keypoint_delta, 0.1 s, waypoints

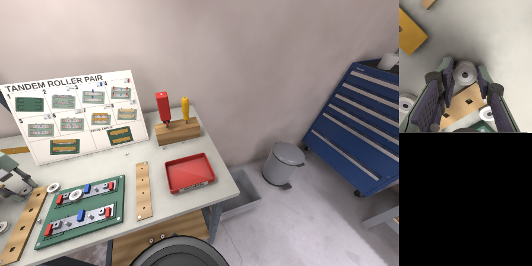R -575 466 235, -1 100 0, 36 0 93, 32. Base. Head -18 43. Camera 486, 0 68 74, 100 0 0

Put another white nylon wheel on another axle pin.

R505484501504501505498501491 B500500500 E501500
